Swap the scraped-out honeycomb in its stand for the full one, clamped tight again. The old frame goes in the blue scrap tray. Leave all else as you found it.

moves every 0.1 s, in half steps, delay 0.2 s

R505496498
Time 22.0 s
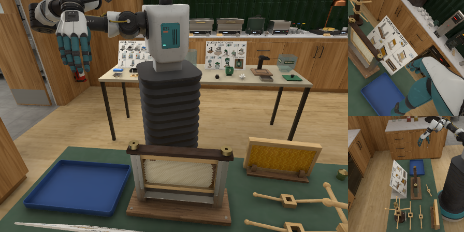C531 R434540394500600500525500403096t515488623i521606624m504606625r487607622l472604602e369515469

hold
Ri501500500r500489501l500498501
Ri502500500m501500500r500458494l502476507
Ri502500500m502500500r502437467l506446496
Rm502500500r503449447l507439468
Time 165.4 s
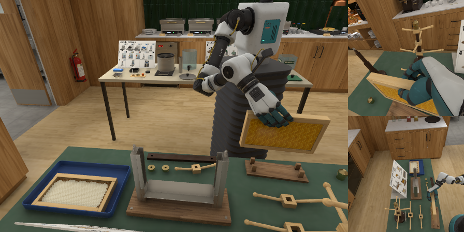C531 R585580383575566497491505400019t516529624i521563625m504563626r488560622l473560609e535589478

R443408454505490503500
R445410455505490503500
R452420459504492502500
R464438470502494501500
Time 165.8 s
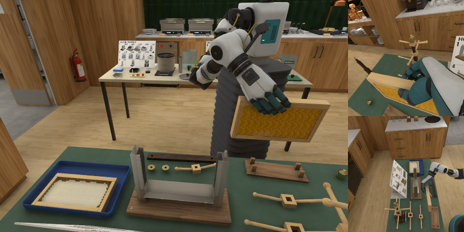C531 R572562372574567506499509400019t516529624i521563625m504563626r488560622l473560609e530573462

R477456483502496501500
R491474495
hold
R503494504
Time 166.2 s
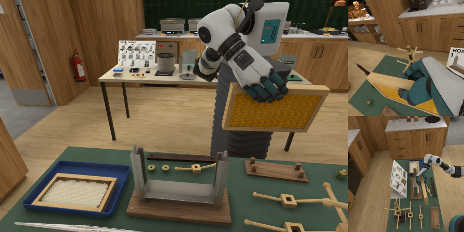C531 R564550365573567511505511401019t516529624i521563625m504563626r488560622l473560609e533561452

hold
hold
hold
R502494505l499499500
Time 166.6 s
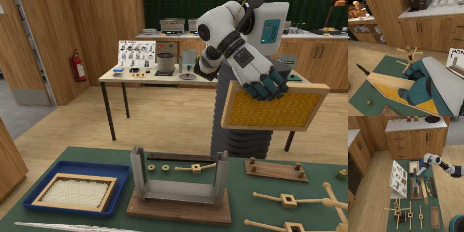C531 R563549365573567511505511401019t516529624i521563625m504563626r488560622l473560609e533560451

hold
hold
hold
B501497499
B504488494
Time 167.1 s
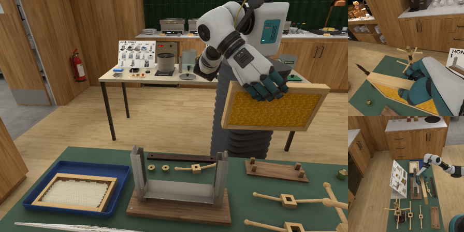C531 R563550365573567511505511401019t516529624i521563625m504563626r488560622l472559609e533560451

B508475488
B511463483
B514453479
Rt502533486l501498500 B516446476
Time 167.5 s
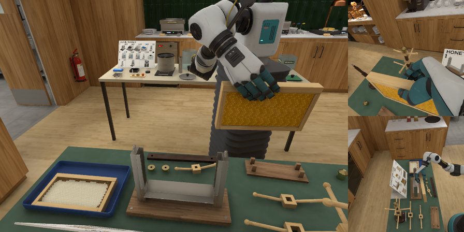C531 R555549363573568509502511401019t516529624i521563625m504563626r488560622l472559609e527560450

B516445475
R503490506 B515448476
B513454478
B511464483
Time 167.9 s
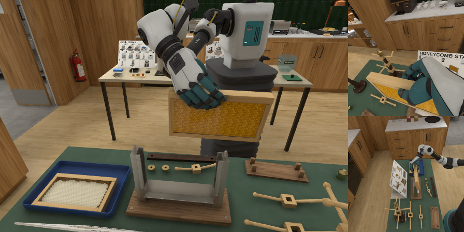C531 R520550355574567504495512401019t516529624i521563625m504563626r488560622l472559609e503560445

B507476488
B503489494
hold
hold
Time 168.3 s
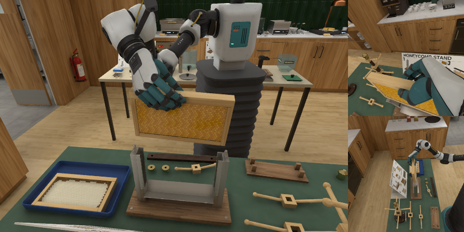C531 R501550353574567501491512401019t516529624i521563625m504563626r488560622l472559609e484561443

hold
hold
hold
hold
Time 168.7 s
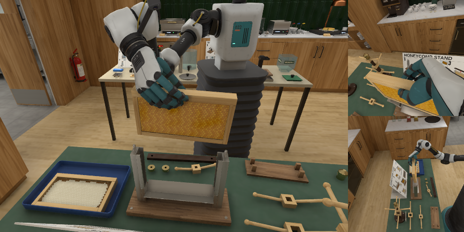C531 R503549354574568501491511401019t516529624i521563625m504563626r488560622l472559609e484561443

hold
hold
hold
hold
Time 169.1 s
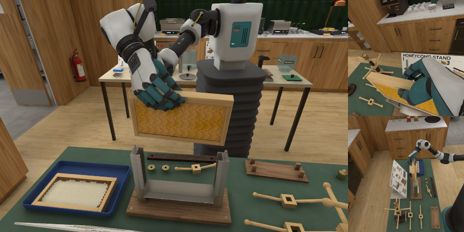C531 R501550353574567501491511401019t516529624i521563625m504563626r488560622l472559609e483560443

R501504503502498501500
R502516501504496502500
R502520501504496502500
R504518502504496502500
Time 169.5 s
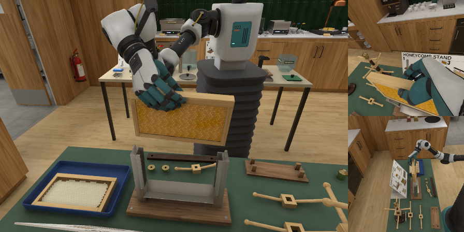C531 R502551354574568502492512401019t516529624i521563625m504563626r488560622l472559609e484560443

R504522502
R503526504
R500526504
R500520504
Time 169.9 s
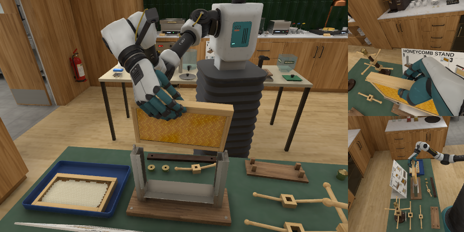C531 R502556353573568505494514401019t516529624i521563625m504563626r488560622l472559609e485562443

R501514503
R504506502
R505500503t501533486l501500500
R507496504
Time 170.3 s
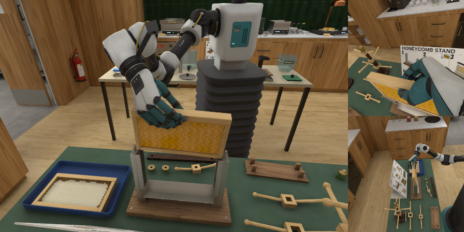C531 R502562353573568505494514401019t516529624i521563625m504563626r488560622l472559609e485564445

R507496504499500497500
R503498504500500496500l501498499
R495502504499500493500
R494502503499500493500
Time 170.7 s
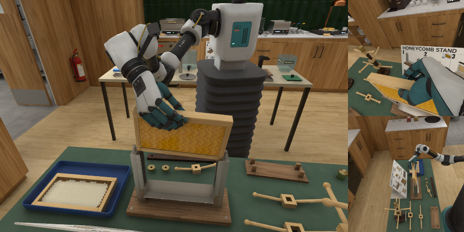C531 R503563353574567505494514401019t515529624i521563625m504563626r488560622l473559610e485565445

R493502501499500493500
R496498498l499500500
R497496496496500498500
R500494500496500500500
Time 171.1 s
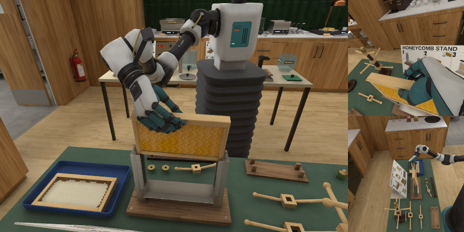C531 R501565353577564505495514401019t515529624i521563625m504563626r488560622l473559609e483565447

R501494512490500502500
R504496522486500504500
R503502529486500504500l500498500
R502504526487500502500
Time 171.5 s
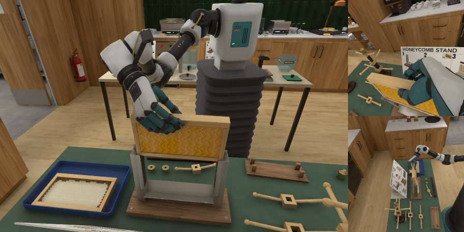C531 R501565353576564502495509401019t516529624i521563625m504563626r488560622l473559609e482566448

R501502514
R503496506
Rl501500500
hold
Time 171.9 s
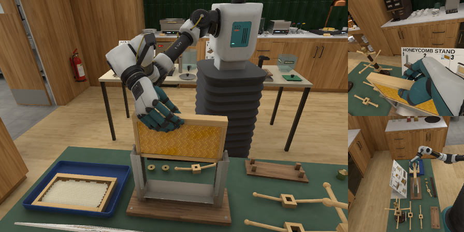C531 R501567357575566497494502400019t515529624i521563625m504563626r488560622l472559609e477569456

R500498504498500499500
R501518507496500498500
R500542509495500497500t501533486l500498499
R501566507
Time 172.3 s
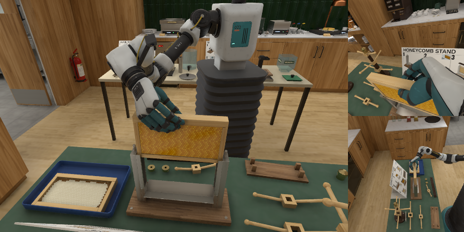C531 R501567357576565497494502400019t515529624i521563625m504563626r488560622l473559610e477569456

R501578503
R504584502
R504580502
R503562504
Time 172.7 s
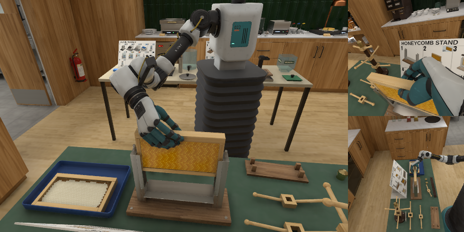C531 R501583357576564495495499400019t515529624i521563625m504563626r488560622l473559609e477574461

R503544504
R503530504
R503520504
R503506504
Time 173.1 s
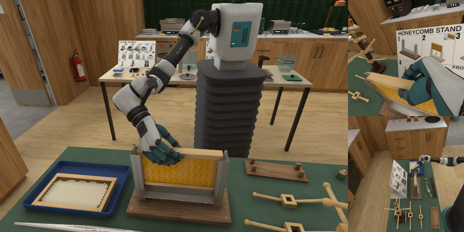C531 R501596357576564495495499400019t515529624i521563625m504563626r488560622l473559609e480578463

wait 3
R504498502t500518495i499490497m500495498r500497499l500499500
Rt500501500i500500501m500499500r500499500l499500500
Rt500498500i500502500m500502500r500502500l500502500
R504498502499500502500t500497500i500504500m500504500r500505500l500504500
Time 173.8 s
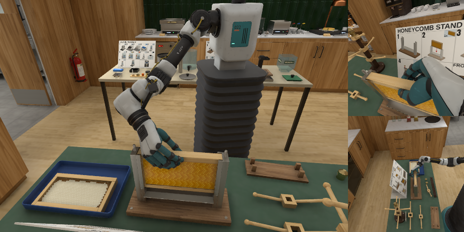C531 R501598357576564495495499400019t515529624i521563625m504563626r488560622l473558609e481579463

Rt500491499i500510499m500511499r500514500l499514500
R501494503500502500500t500484499i500516499m500516499r500519500l499518501
R501486503t500488500i500511500m500512500r500513500l499515501
R501474503500500500500t500495500r500507500l501510500
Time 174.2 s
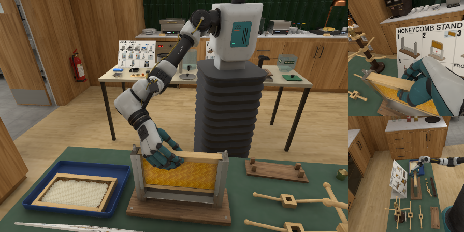C531 R501599357576565495495499400029t515524625i521568626m504568625r487566622l472564609e481579463

R503458504t500501500
R503452504
R503464504
R501484503
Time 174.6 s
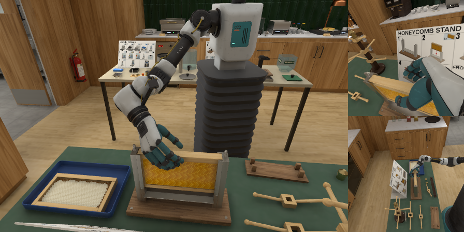C531 R501595357576565495494499400052t515513624i521579626m504579625r487579622l472580610e480578463

hold
hold
hold
R504492514500500509500t500499500i500501500m500501500r500501500l500501500
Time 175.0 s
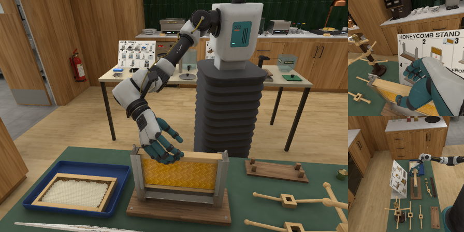C531 R501590357576565495494499400050t515514624i521579626m504579625r487580622l473581610e479577463

R507488529501500519500
R509486543501500528500
R511484549501500532500
R511482551503500538500
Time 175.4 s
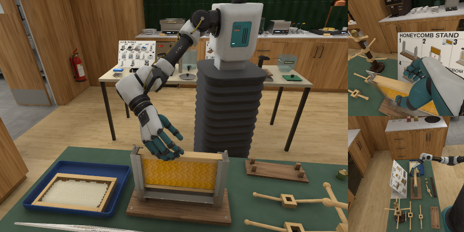C531 R501589361570571495494499400051t515513624i521580626m504580625r487580622l473582610e477578465

R512486554503498538500
R512500558503498538500
R511520565504500536500
R510546566503500529500
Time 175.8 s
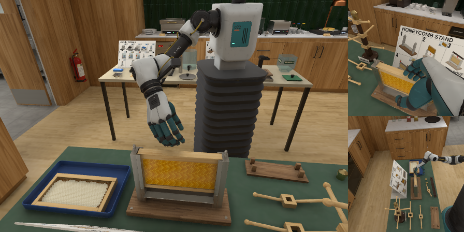C531 R502588372549587496495499400052t515513624i521580626m504580625r487580622l473582610e474579471

R508570567501500523500
R507584565501498519500
R506588562502498517500
R505586559501500514500
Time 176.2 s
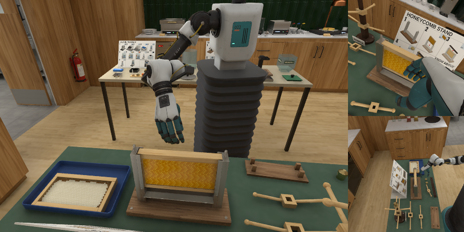C531 R503600386530595497494499400052t515513624i521580626m504580625r487580622l473582610e473583483

R507588560501500514500
R508586558501500514500
R506586557501500516500
R506584557501500516500
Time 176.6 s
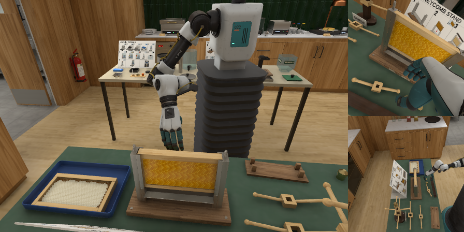C531 R503618398520598498495499400052t515513624i521580626m504580625r487580622l473582610e477590498

R505580555501500514500
R504562543503500511500
R505546530503500508500
R503524515
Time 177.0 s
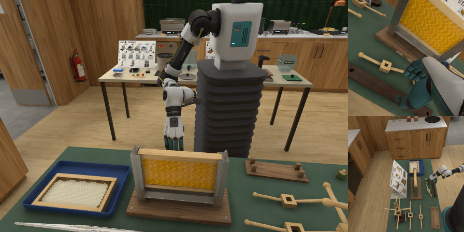C531 R504636410510600499494499400052t515513624i521580626m504580625r487580622l473582610e489597512

hold
hold
hold
hold
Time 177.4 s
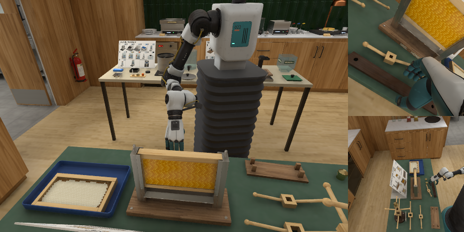C531 R504641413507600500495500400052t515513624i521580626m504580625r487580622l473582610e493598517

hold
R502498496
R501498494
hold
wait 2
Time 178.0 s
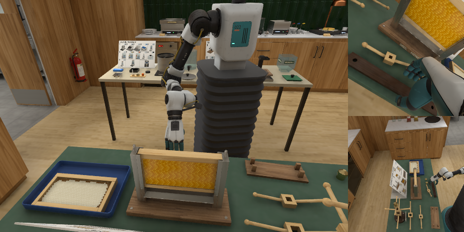C531 R504641412507600500495500400052t515513624i521580626m504580625r487580622l473582610e493599516

R503514499499500502500t500502500i500499500m500499500r500496500l500496500
R503530499t500507500i500496500m500498500
R504536500t500504500m500496500
R503530499t500507500i500496500m500497500
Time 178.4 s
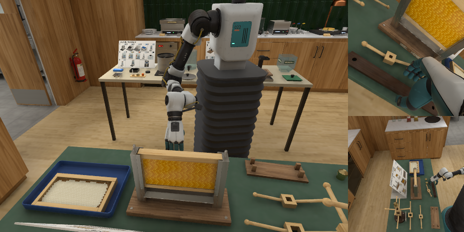C531 R504643412507600499495500400051t515514624i521580626m504580625r487579622l473580610e494599516

R503516499t499500500i500499500m500498500
Rt500499500m500499500
R502500501t500498500
Rt500504500i500494500m500495500r500494500l500497500
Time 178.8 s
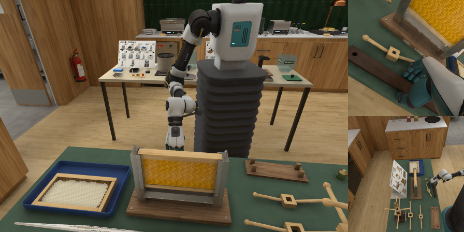C531 R504648412507600499495500400041t515520624i521576626m504576625r487577622l473579610e498601517

Rt500504500
Rt500504500i500494500m500495500r500494500l500497500
Rt500504500i500494500m500495500r500494500l500496500
Ri500494500m500495500r500494500
Rt500504500i500496500m500495500r500494500l500496500
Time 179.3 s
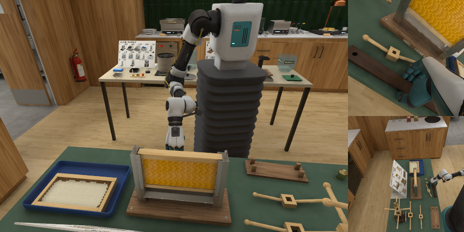C531 R504648412507600499495499400034t515522624i521570626m504572625r487571622l473576610e498601517

Rt500499500i500500499m500495500r500497500l500496500
Rm500495500r500500499l500496500
Rt500502499i500498499m500501500r500498499l500494500
Rt501511498i500494499m500500499l500493500
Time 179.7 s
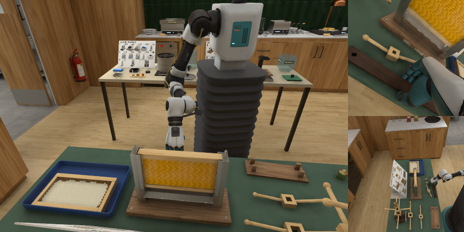C531 R504648412507600499495499400030t515522625i521567626m504567625r487566622l473571610e498601517

Rt501519496i500490498m500498499
Rt502524494i500488497m500495499r500497499
hold
Rt501522494i499487497
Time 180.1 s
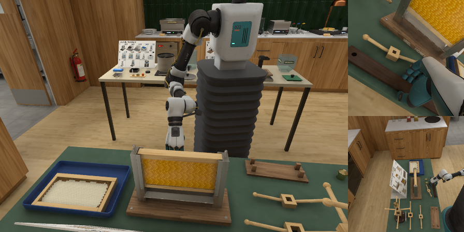C531 R504648412507600499495500400028t515523624i521566625m504567625r487565622l473563610e498601517

Rt501521494
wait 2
R501472498
R501446494
R502424479
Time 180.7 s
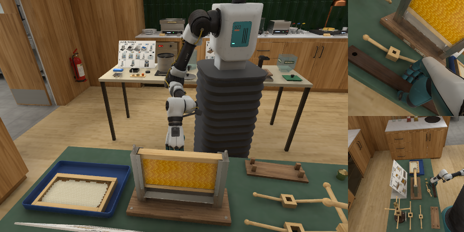C531 R504648412507600499495500400027t515524624i521566626m504566625r487565622l473563610e498601517

R502414462
R502404449
R501398442
R499396438
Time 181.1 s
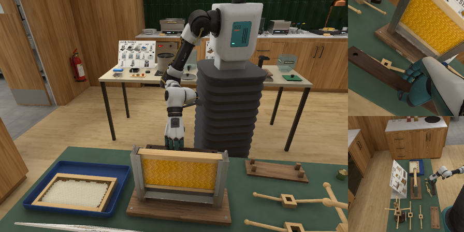C531 R503632407507600499494499400027t516524624i521566626m504566625r487565621l473563610e492599512

R499394438
R500396439
R501398442500498500500
R500396439
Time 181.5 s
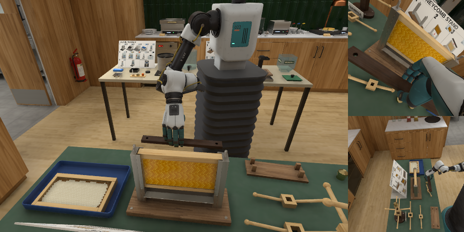C531 R503611395507600499494500400027t516524624i521566626m504566625r487565621l473563610e489597494

R500396439
R501406430
R499422420
R496456410
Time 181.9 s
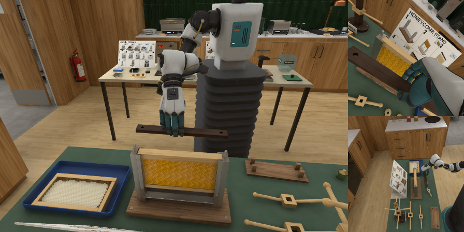C531 R502590382507600499495500400027t516524624i521566626m504566625r487565621l473563610e491592472

R494486404
R495508423
R498514444
R500510475
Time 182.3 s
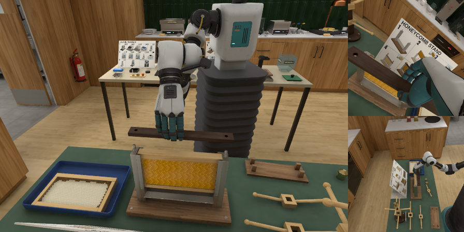C531 R501583363507600500496501400027t516524624i521566626m504566625r487565621l473563610e502584451

hold
Rt500521494i500486495r501497499
hold
hold
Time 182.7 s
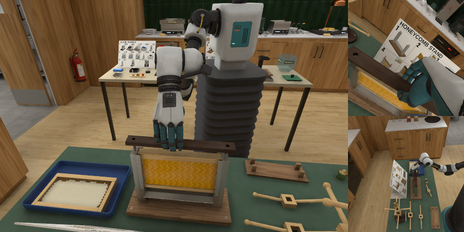C531 R501585357507600500495500400027t516524624i521566626m504566625r487565621l473563610e506582447

R502498501
R501498503498502499500
R498500504495504497500
R498502504496504495500
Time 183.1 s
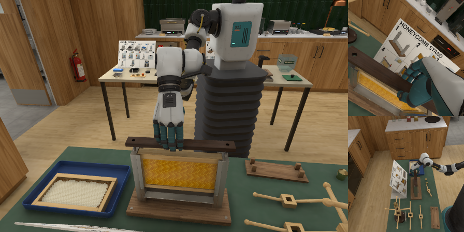C531 R501586357507600499495500400027t515524624i521566625m504566625r488565621l473563610e506582447

R498504504
R501506503
R502508501
R504508502
